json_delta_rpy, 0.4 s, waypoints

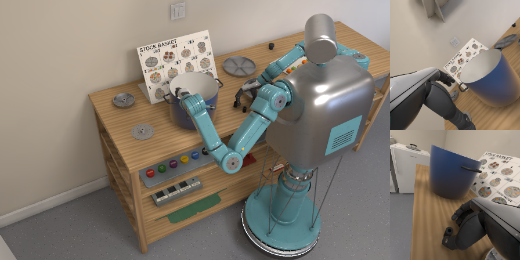R 361 115 887, -28 28 -92, 71 71 0, 44, tips 15 17 125, 21 77 125, 4 77 125. L 292 520 1092, 34 -6 -94, -92 16 -34, 96, tips 15 12 123, 21 -106 124, 4 -106 125. Base. Camera -748 1096 2128, 61 -37 -70, -50 -87 3

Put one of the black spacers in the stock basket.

{"right": {"position": {"x": -2.7, "y": 2.2, "z": -17.1}, "thumb": {"thumb_x": -0.1, "thumb_y": -1.0, "thumb_z": 0.0}, "index": {"index_x": 0.3, "index_y": 0.3, "index_z": 0.0}, "middle": {"middle_x": 0.0, "middle_y": -0.3, "middle_z": 0.0}}, "left": {"position": {"x": 0.2, "y": -0.2, "z": 0.2}, "rotation": {"roll": 0.0, "pitch": 0.3, "yaw": 0.1}}, "base": {"forward": -0.2, "left": -0.2, "turn_left": 0.0}}
